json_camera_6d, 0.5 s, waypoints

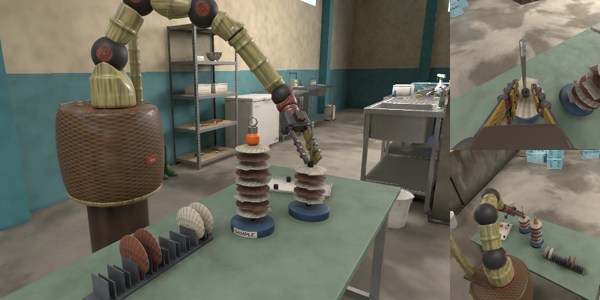R 290 23 1098, 26 84 -48, -93 9 -35, 30. Base. Camera 490, -2 -97 -24
{"arm": {"position": [0.290, 0.023, 1.098], "rotation": [0.255, -0.536, -0.805, -0.931, 0.087, -0.354], "gripper": 0.030}, "base": [0.000, 0.000, 0.000]}

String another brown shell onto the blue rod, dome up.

{"arm": {"position": [0.239, -0.019, 1.149], "rotation": [0.253, -0.532, -0.808, -0.931, 0.092, -0.352], "gripper": 0.070}, "base": [-0.001, -0.001, 0.000]}
